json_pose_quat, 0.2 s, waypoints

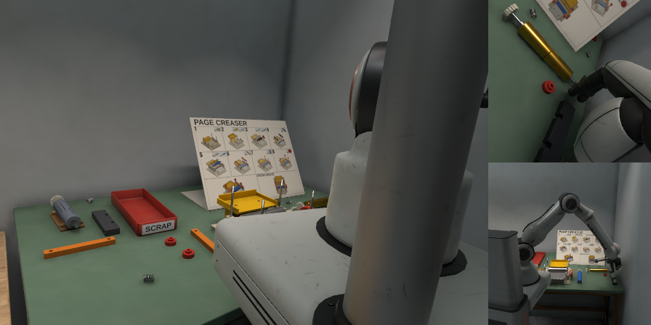R 480 -475 38, 6 -25 -97, 98 22 1, 136, tips 21 -16 175, 34 148 177, 9 149 178, -14 57 94, -30 55 84. Base. Camera -175 330 335, 87 -45 -20, -44 -89 8
{"arm": {"position": [0.480, -0.475, 0.038], "rotation": [0.105, 0.620, 0.773, -0.079], "gripper": 0.136, "thumb": [0.021, -0.016, 0.175], "index": [0.034, 0.148, 0.177], "middle": [0.009, 0.149, 0.178], "ring": [-0.014, 0.057, 0.094], "little": [-0.030, 0.055, 0.084]}, "base": [0.000, 0.000, 0.000]}

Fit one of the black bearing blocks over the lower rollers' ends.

{"arm": {"position": [0.479, -0.477, 0.033], "rotation": [0.106, 0.620, 0.773, -0.080], "thumb": [0.021, -0.016, 0.176], "middle": [0.009, 0.150, 0.178], "ring": [-0.014, 0.058, 0.093], "little": [-0.030, 0.056, 0.084]}}
